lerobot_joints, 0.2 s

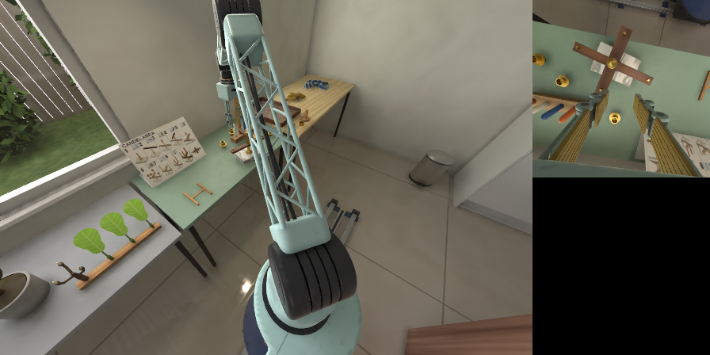R joints 36 54 65 0 61 142, 830 -572 1016, -1 0 -100, -5 100 0, 56. Torso joints 172. Base. Camera 28 146 1602, 42 -55 -72, -80 -60 0
{"j1.pos": 35.5, "j2.pos": 54.3, "j3.pos": 64.8, "j4.pos": -0.2, "j5.pos": 61.3, "j6.pos": 141.5, "grip.pos": 32, "t1.pos": 172.0, "forward.pos": 0.0, "left.pos": 0.0, "turn_left.pos": 0.0}

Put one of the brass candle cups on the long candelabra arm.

{"j1.pos": 33.9, "j2.pos": 56.2, "j3.pos": 62.8, "j4.pos": 0.2, "j5.pos": 60.8, "j6.pos": 133.4, "grip.pos": 32, "t1.pos": 172.0, "forward.pos": 0.0, "left.pos": 0.0, "turn_left.pos": 0.0}
